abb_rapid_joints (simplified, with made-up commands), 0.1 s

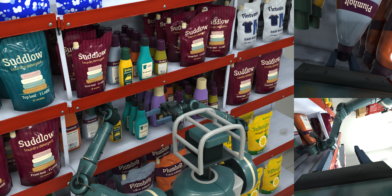R joints 93 46 -56 115 136 -34 -22, 360 7 1245, 0 100 0, -100 0 0, 70. L joints 90 30 -50 95 20 -72 48, 646 172 1263, 100 0 -1, 0 100 0, 33. Torso joints 284. Base. Camera -830 854 2121, 73 -50 -47, -56 -83 0
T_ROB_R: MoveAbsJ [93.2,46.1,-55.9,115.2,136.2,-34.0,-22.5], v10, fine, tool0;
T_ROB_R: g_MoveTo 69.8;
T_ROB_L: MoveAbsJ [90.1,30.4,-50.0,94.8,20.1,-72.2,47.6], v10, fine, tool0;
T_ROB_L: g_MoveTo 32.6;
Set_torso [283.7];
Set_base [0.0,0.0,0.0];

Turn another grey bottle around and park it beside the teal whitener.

T_ROB_R: MoveAbsJ [93.4,46.1,-55.9,115.2,136.2,-34.0,-22.3], v10, fine, tool0;
T_ROB_L: MoveAbsJ [91.7,32.6,-49.2,101.9,22.5,-77.8,48.8], v300, fine, tool0;
T_ROB_L: g_MoveTo 0.2;
Set_base [0.0,-0.1,0.0];
